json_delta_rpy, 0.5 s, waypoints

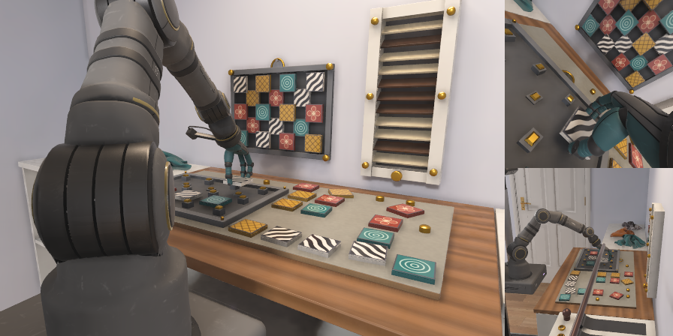R 571 225 63, 1 0 -100, 100 0 1, 51, tips 13 5 104, 18 69 105, 3 69 105. Base. Camera -114 -268 270, 82 53 -21, 54 -84 -1

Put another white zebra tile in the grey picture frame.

{"arm": {"position": {"x": 1.1, "y": 0.1, "z": -30.9}, "grip": 0.45, "thumb": {"thumb_x": 0.3, "thumb_y": 14.9, "thumb_z": -1.0}, "index": {"index_x": -0.3, "index_y": -9.9, "index_z": -1.0}, "middle": {"middle_x": 0.1, "middle_y": -5.1, "middle_z": -0.7}}, "base": {"forward": 0.0, "left": -0.1, "turn_left": 0.0}}
